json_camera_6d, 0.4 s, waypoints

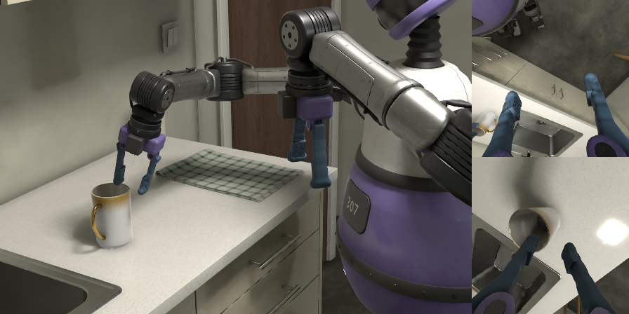R -220 52 1636, -26 87 42, 92 35 -16, 40. L 112 15 1197, 2 94 35, 23 34 -91, 100. Camera 763, -2 -94 -35
{"right": {"position": [-0.220, 0.052, 1.636], "rotation": [0.288, -0.341, 0.895, 0.922, 0.350, -0.164], "gripper": 0.040}, "left": {"position": [0.112, 0.015, 1.197], "rotation": [0.972, -0.103, 0.209, 0.232, 0.336, -0.913], "gripper": 0.100}}

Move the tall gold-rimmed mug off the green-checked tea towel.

{"right": {"position": [-0.228, 0.089, 1.656], "rotation": [0.288, -0.341, 0.895, 0.923, 0.348, -0.164], "gripper": 0.039}, "left": {"position": [0.111, 0.015, 1.197], "rotation": [0.972, -0.105, 0.210, 0.233, 0.336, -0.913], "gripper": 0.100}}
